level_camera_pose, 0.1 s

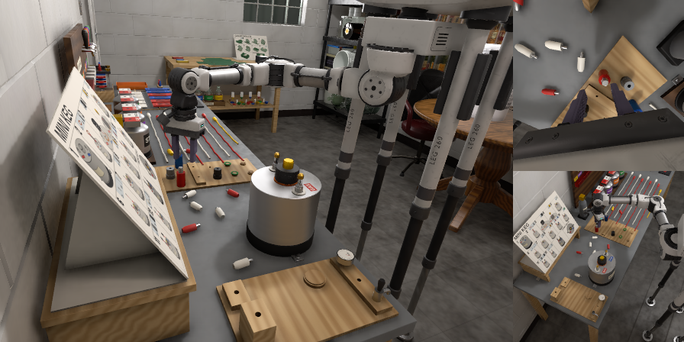R -187 407 916, -1 100 -1, -96 0 28, 44. Base. Camera 518, 3 43 90, 100 -7 0
R453602479499600499404500528044 B500500500

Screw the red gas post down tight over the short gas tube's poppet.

R451606480499600499402500522044
